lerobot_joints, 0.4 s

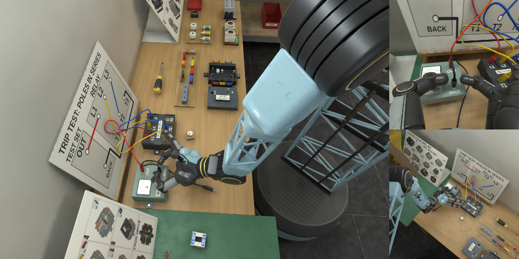R joints 15 90 -7 90 40 -55 97, 690 -410 89, 45 -74 -50, -86 -52 -1, 23, tips 0 -24 157, 30 124 158, 0 22 160, -30 124 158. Torso joints 929. Camera 845 -87 872, -38 -37 -85, -70 71 1
{"j1.pos": 15.5, "j2.pos": 90.1, "j3.pos": -7.2, "j4.pos": 89.9, "j5.pos": 39.8, "j6.pos": -55.2, "j7.pos": 96.8, "grip.pos": 15, "thumb_x.pos": 0.0, "thumb_y.pos": -23.9, "thumb_z.pos": 157.4, "index_x.pos": 30.3, "index_y.pos": 123.5, "index_z.pos": 157.6, "middle_x.pos": 0.0, "middle_y.pos": 22.4, "middle_z.pos": 159.9, "ring_x.pos": -30.3, "ring_y.pos": 123.7, "ring_z.pos": 157.6, "t1.pos": 929.2}

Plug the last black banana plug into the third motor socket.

{"j1.pos": 14.7, "j2.pos": 89.0, "j3.pos": -6.7, "j4.pos": 92.5, "j5.pos": 40.0, "j6.pos": -56.5, "j7.pos": 97.5, "grip.pos": 15, "thumb_x.pos": 0.0, "thumb_y.pos": -24.0, "thumb_z.pos": 157.5, "index_x.pos": 30.3, "index_y.pos": 124.3, "index_z.pos": 156.7, "middle_x.pos": 0.0, "middle_y.pos": 22.1, "middle_z.pos": 159.7, "ring_x.pos": -30.3, "ring_y.pos": 124.9, "ring_z.pos": 156.5, "t1.pos": 928.4}
